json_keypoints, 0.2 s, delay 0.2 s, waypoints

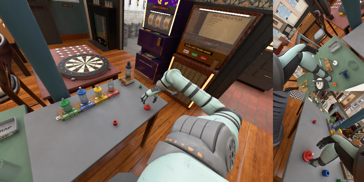R 272 -475 62, 0 0 -100, 67 74 0, 49, tips 13 8 104, 18 70 106, 3 70 105. L 516 204 284, 0 0 -100, -100 0 0, 81, tips 13 10 103, 18 -89 104, 3 -90 105. Base. Head -52 37. Camera 116 -70 515, 40 -63 -67, -78 -61 11
{"right": {"points": [272.0, -475.6, 181.6, 248.9, -501.2, 61.5, 295.5, -449.6, 61.7], "thumb": [12.6, 8.2, 104.4], "index": [17.7, 70.4, 105.5], "middle": [3.4, 70.2, 104.9]}, "left": {"points": [516.0, 204.0, 403.9, 465.4, 204.2, 284.0, 566.0, 204.4, 283.7], "thumb": [12.7, 10.3, 103.3], "index": [17.8, -89.0, 104.3], "middle": [3.4, -89.5, 105.2]}, "base": [0.0, 0.0, 0.000], "head": [-0.914, 0.648]}

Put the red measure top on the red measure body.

{"right": {"points": [272.8, -475.3, 181.2, 249.0, -501.0, 61.3, 295.5, -449.5, 61.1], "thumb": [12.0, 7.3, 105.1], "index": [18.4, 70.5, 105.5], "middle": [3.3, 70.0, 105.8]}, "left": {"points": [515.9, 205.5, 403.7, 465.5, 205.4, 283.7, 566.1, 205.5, 283.6]}, "base": [0.1, 0.3, 0.000], "head": [-0.910, 0.648]}
